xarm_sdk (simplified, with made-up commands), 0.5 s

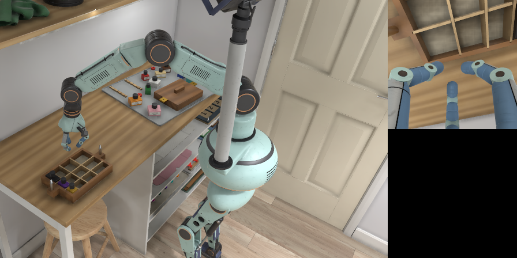R 471 434 98, 4 4 -100, 68 73 6, 31, tips 0 -23 146, 20 12 146, -20 12 146. Base. Camera -457 1204 1115, 37 -71 -60, -83 -54 13
arm.set_servo_cartesian([470.6, 434.4, 97.7, 176.6, 0.0, 137.0])
arm.set_gripper_position(183)
arm.move_thumb(0.0, -23.5, 146.1)
arm.move_index(19.9, 11.8, 145.6)
arm.move_middle(-20.1, 11.5, 145.7)
base.move(0.0, 0.0, 0.0)

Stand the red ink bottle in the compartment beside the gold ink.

arm.set_servo_cartesian([514.4, 282.4, 97.8, 175.4, 0.2, 119.2])
arm.set_gripper_position(198)
arm.move_thumb(0.0, -23.9, 146.2)
arm.move_index(21.2, 12.4, 146.4)
arm.move_middle(-20.9, 12.4, 146.6)
